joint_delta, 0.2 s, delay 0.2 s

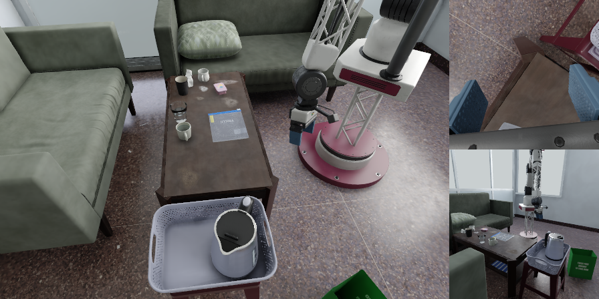R joints -82 20 33 108 50 16 33, 82 692 256, -19 18 -96, 1 98 18, 94. Camera -111 1356 872, 43 -53 -73, -78 -62 -1

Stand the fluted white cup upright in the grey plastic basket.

R507499502501504503500500
